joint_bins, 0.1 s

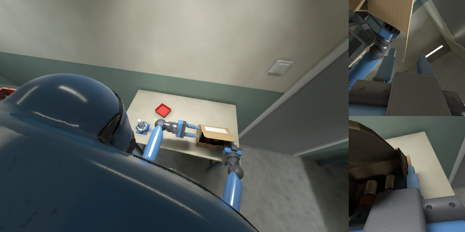R joints -9 -13 98 49 -17 -52, 544 -93 111, 89 37 -28, 38 -93 0, 7. L joints 20 -15 108 85 -85 42, 418 104 203, 42 -90 -8, 60 21 78, 44. Torso joints 776. Base. Camera 88 41 849, 45 31 -84, 57 -82 0

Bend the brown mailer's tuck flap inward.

128 128 128 128 128 128 0 124 130 125 131 129 129 120 128 128 128 128
